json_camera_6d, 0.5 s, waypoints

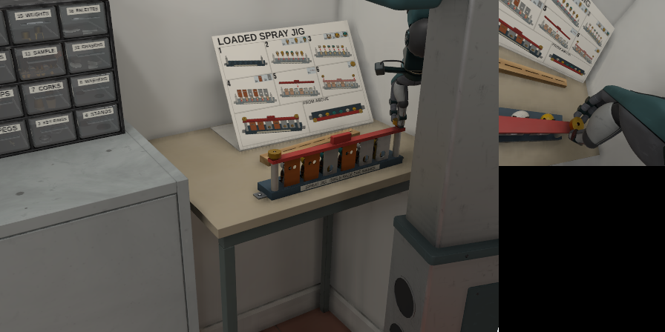R 345 -109 1268, 3 91 41, 8 -41 91, 21, tips 14 27 125, 24 63 126, 6 63 125. Base. Camera 551, -2 -91 -42
{"arm": {"position": [0.345, -0.109, 1.268], "rotation": [-0.997, -0.008, 0.081, 0.077, -0.409, 0.909], "gripper": 0.021, "thumb": [0.014, 0.027, 0.125], "index": [0.024, 0.063, 0.126], "middle": [0.006, 0.063, 0.125]}, "base": [0.000, 0.000, 0.000]}

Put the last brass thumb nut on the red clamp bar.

{"arm": {"position": [0.345, -0.109, 1.267], "rotation": [-0.997, -0.007, 0.083, 0.079, -0.409, 0.909], "gripper": 0.042, "thumb": [0.015, 0.018, 0.125], "index": [0.024, 0.076, 0.125], "middle": [0.006, 0.075, 0.125]}, "base": [0.000, 0.000, 0.000]}
